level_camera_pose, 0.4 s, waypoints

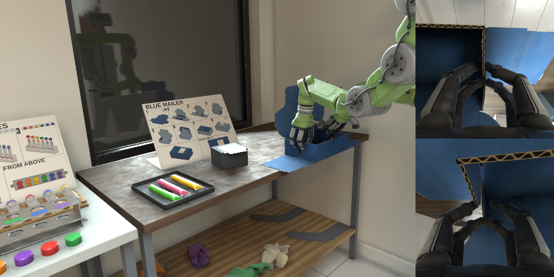R 541 354 1423, -37 76 53, -82 0 -57, 17, tips 19 -17 146, 18 16 147, -18 2 143, -18 -7 144. L 364 370 1254, -9 99 11, -79 0 -62, 0, tips 18 5 143, 18 -9 146, -18 -7 145, -18 8 145. Base. Camera 426, -2 24 97, 100 7 0
R635589606463576553418500443017t500500500i500500500m500500500r500500500 L591592563491599511421500438000t500500500i500500500m500500500r500500500 B500500500

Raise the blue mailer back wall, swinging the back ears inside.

R637579605467589530422493437053t500480498i500520498m500516491r500489489 L591593564491599511421500438001t500489494i500512495m500505498r500495498
